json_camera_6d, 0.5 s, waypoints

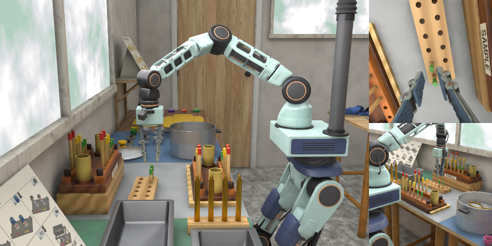R -122 120 1370, 1 98 21, -100 1 -3, 29. Base. Camera 541, 0 -98 -21
{"arm": {"position": [-0.122, 0.120, 1.370], "rotation": [0.030, 0.210, -0.977, -1.000, 0.015, -0.027], "gripper": 0.029}, "base": [0.000, 0.000, 0.000]}

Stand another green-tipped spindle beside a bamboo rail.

{"arm": {"position": [-0.125, 0.162, 1.379], "rotation": [0.029, 0.211, -0.977, -1.000, 0.014, -0.027], "gripper": 0.029}, "base": [0.000, 0.000, 0.000]}
